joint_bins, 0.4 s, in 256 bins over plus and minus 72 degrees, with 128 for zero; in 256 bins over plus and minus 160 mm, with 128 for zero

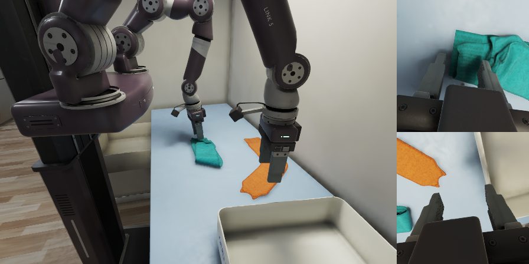R joints 10 35 26 93 0 27 -4, 453 -260 955, 0 0 -100, -12 -99 0, 64. L joints -5 44 38 116 1 -26 17, 317 167 839, 14 -1 -99, 21 -98 4, 50. Torso joints 804. Base. Camera 257 -622 1236, 7 90 -44, 100 -8 -2

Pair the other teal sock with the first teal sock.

128 128 128 128 128 128 128 175 127 136 130 121 128 125 129 136 128 128 128 128
